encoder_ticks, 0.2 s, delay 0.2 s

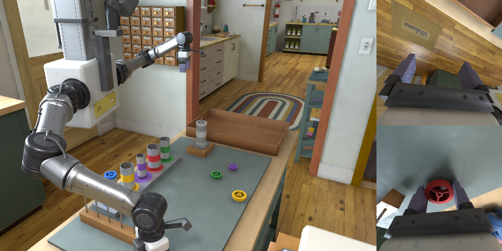R joints 81 68 -101 67 -86 71 -49, 514 -608 850, 0 0 -100, 74 -68 0, 56. L joints -7 89 34 113 100 -115 24, 345 517 1135, 0 0 -100, 0 -100 0, 94. Torso joints 460. Base. Camera 729 -1152 1513, -19 90 -40, 98 21 0
2974,2821,896,2814,1073,2855,1496,56,1967,3057,2438,3330,3185,734,2325,94,460,0,0,2048

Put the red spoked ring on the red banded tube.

3077,2854,895,2866,1062,2954,1516,52,1968,3059,2438,3329,3186,734,2325,94,459,0,0,2048
